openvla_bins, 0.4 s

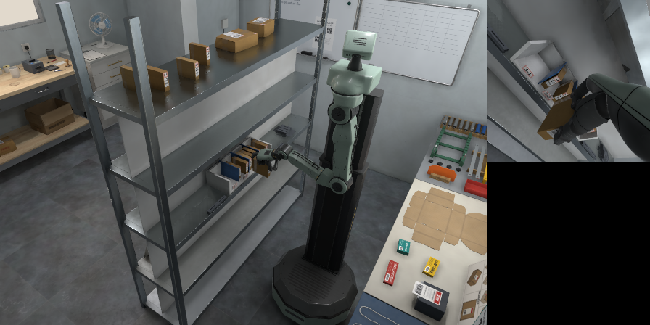R 124 21 2180, 3 52 85, -86 -43 29, 69, tips 18 7 152, 27 50 77, 5 140 148, -13 45 71. Base. Camera 1440, 1 -81 -58

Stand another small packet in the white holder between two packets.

111 146 134 114 122 130 120 128 128 128 128 128 128 128 128 128 128 128 128 128 128 128
